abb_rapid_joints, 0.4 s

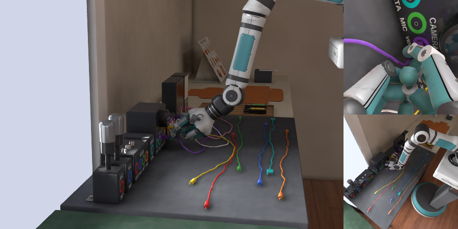R joints -26 67 98 33 -37 62, 684 210 34, 76 0 -64, 20 -95 24, 29, tips 0 24 114, 18 -5 149, 14 15 147, 19 -14 93, 24 8 72. Torso joints 813. Base. Camera 358 1984 519, 19 -96 -21, -98 -19 0
MoveAbsJ [-25.8,67.3,98.4,32.8,-37.4,62.1], vmax, fine, tool0;
g_MoveTo 29.2;
Set_thumb [0.0,23.6,113.5];
Set_index [17.7,-5.1,149.1];
Set_middle [14.3,15.1,147.2];
Set_ring [19.1,-13.5,93.4];
Set_little [23.9,7.7,72.2];
Set_torso [812.9];
Set_base [0.0,0.0,0.0];

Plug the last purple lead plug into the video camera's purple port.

MoveAbsJ [-25.7,67.5,98.1,32.7,-37.4,62.0], vmax, fine, tool0;
g_MoveTo 39.2;
Set_thumb [0.0,32.4,90.5];
Set_index [28.6,-8.2,147.9];
Set_middle [20.1,22.4,147.2];
Set_ring [12.0,-16.9,93.0];
Set_little [21.0,6.7,91.9];
Set_base [-0.2,0.0,0.0];
